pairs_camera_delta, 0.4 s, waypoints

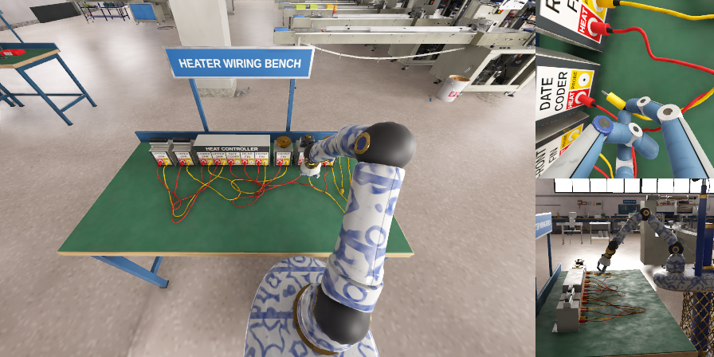R 208 -31 897, 15 24 96, -24 95 -20, 15, tips 0 28 101, 10 4 145, -7 3 143. Base. Head 0 49. Camera 712, 0 -66 -75

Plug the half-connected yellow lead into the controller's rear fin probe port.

position x=-87 y=-3 z=-35 rotation rx=-0.3 ry=-2.4 rz=-2.9 grip=-15 thumb thumb_x=+0 thumb_y=-1 thumb_z=-2 index index_x=-12 index_y=-4 index_z=-7 middle middle_x=+10 middle_y=-3 middle_z=-6
